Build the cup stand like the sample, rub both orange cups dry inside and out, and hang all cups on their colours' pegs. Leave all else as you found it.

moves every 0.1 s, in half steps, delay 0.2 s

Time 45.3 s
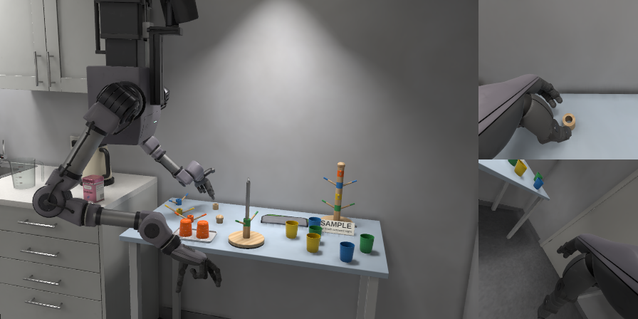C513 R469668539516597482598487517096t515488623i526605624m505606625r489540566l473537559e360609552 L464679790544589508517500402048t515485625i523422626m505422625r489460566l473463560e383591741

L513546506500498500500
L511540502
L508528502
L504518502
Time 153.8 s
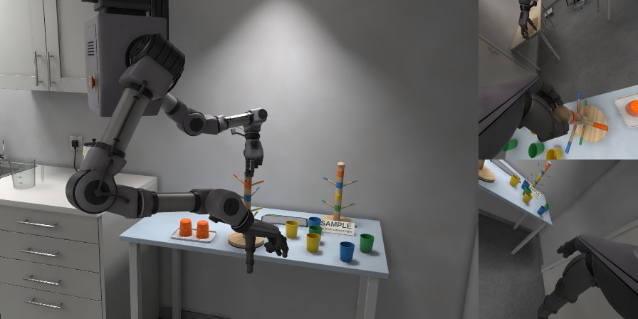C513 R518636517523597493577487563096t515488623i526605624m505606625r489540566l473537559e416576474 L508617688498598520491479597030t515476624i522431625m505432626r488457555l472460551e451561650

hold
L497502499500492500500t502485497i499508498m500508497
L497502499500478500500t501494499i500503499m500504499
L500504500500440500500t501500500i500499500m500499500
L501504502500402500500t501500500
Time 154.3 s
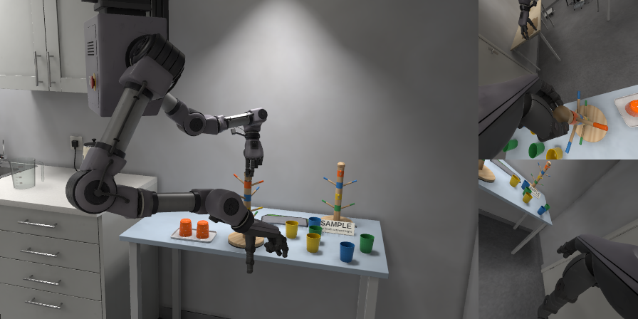C513 R518636517523597493577487563096t515488623i526605624m505606625r489540566l473537559e416576474 L508617688498598521488479597030t514477624i522432625m505432626r488457555l472460551e450562650

L501504502500380500500t501500500i500499500m500499500
L502502503500374500500t501500500i500499500
L505500504499374498500t500502500i500498500m500499500
L504498507501374497500t500504499i500495500m500497499
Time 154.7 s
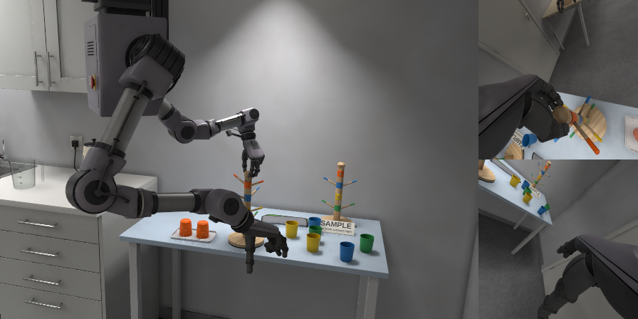C513 R518636517523597493577487563096t515488623i526605624m505606625r489540566l473537559e416576474 L508618687484598515430479568035t514479624i523430625m505429626r488457555l472460551e438572648

L502498506502376499500t500504500i500496500
L502498506502374499500t500502500i500498500
L502498506502376499500t500499500
L501498504502376499500t500499500
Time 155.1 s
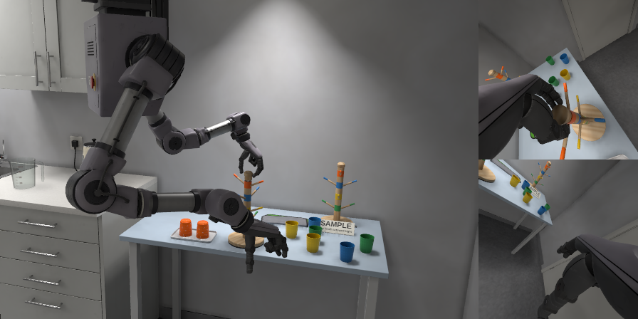C513 R518636517523597492577487563096t515488623i526605624m505606625r489540566l473537559e416576474 L508618688478598497403478489042t515482624i523425625m505425625r488457555l472460551e432579639

L501498504503378498500r500501502l500501501
L499498503503376498500
L499496503502376499500
L499496503503378501500
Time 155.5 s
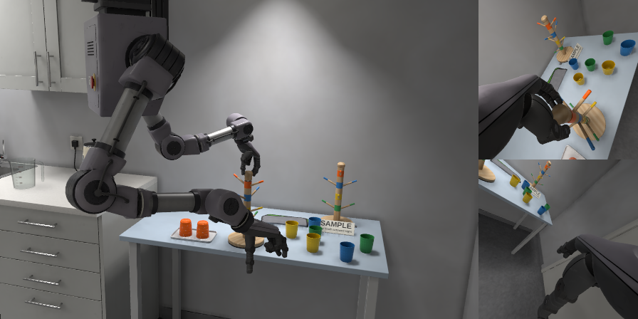C513 R518636517523597492577487563096t515488623i526605624m505606625r489540566l473537559e416576474 L508618688489598482446479418041t515482624i523425625m505425625r488457556l472460552e436580629

L497498502503376501500
L497498502503382501500
L498496501502424499500m500499500r500500501l500500501
Lr500501502l500500502
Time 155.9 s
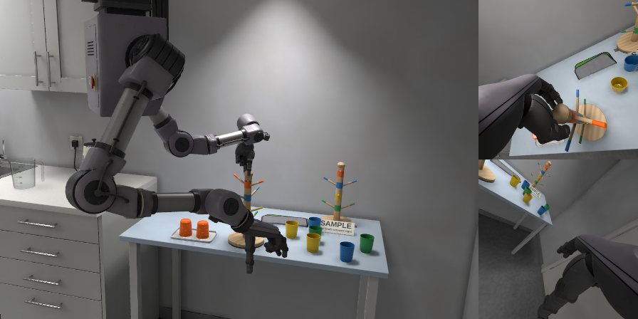C513 R518636517523597492577487563096t515488623i526605624m505606625r489540566l473537559e416576474 L508618688506598480528479406041t515482624i523425625m505425625r488457557l472461552e446574628

Lr500502504l500501504
L500500500501500502500i500499500r500501505l500501504
Lr500501505l500501504
Lr500501504l500501503
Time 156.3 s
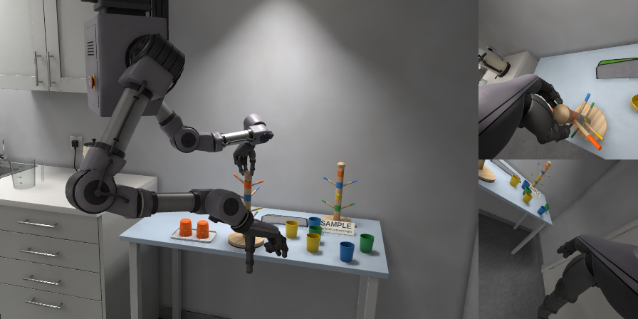C513 R518636517523597493577487563096t515488623i526605624m505606625r489540566l473537559e416576474 L508618688511598482548479415042t515482624i523426625m505424625r488459560l473461555e448573629

Lt500499500i500501500m500502500r500501503l500501503
L501500502500506500500t500495500i500505500m500505500
L501500502500512500500t500492500i499508500m500508500
L500500500500514500500t500496500i500504500m500505500
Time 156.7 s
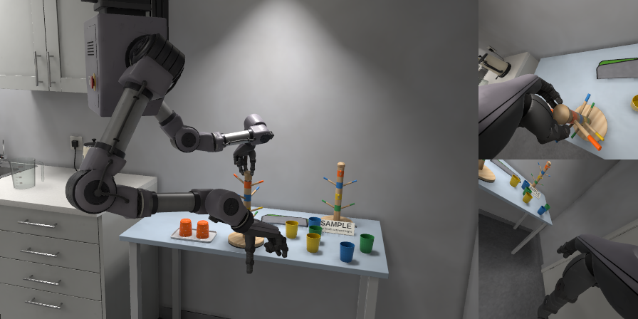C513 R518636517523597493577487563096t515488623i526605624m505606625r489540566l473537559e416576474 L508618688510598483548480415041t515481624i523425625m505425625r489460565l473463559e448573629

L500500500500522500500t500502500i500499500m500502500
L502500499499556498500t501495499i500503499m500502499l500500499
L504502499499594498500t501487498i499507499m500505498r500500497l500500497
L505502497500618500500t501484496i499508498m500507497
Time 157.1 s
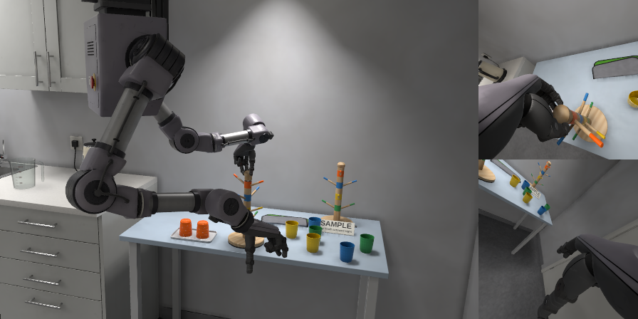C513 R518636517523597493577487563096t515488623i526605624m505606625r489540566l473537559e416576474 L508618689506598481528480406035t515478624i523428625m505429626r489460566l473463560e445575628

L505500497500620500500t501484496i499509498m500508497r500500497
L504502495500622500500t501484496m500509497r500500497l500500498
L504502495500620500500l500500498
L503502493500622500500r500500497l500500498
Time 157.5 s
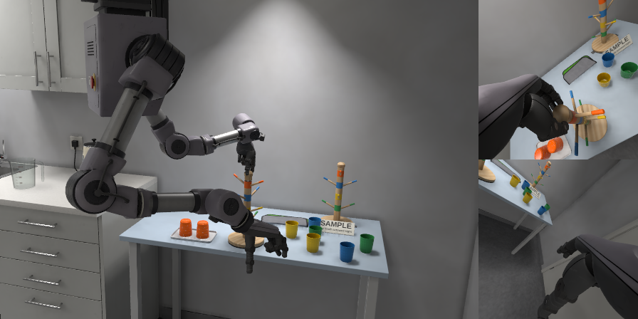C513 R518636517523597493577487563096t515488623i526605624m505606625r489540566l473537559e416576474 L508618688491598481458479412031t515475624i523429625m505430625r489460563l473463557e436580630

L500502493499620498500t502485496r500499497l500500498
L500502493497620499500
L500502493498622501500t503485496r500499497l500499498
L498502494500620500500
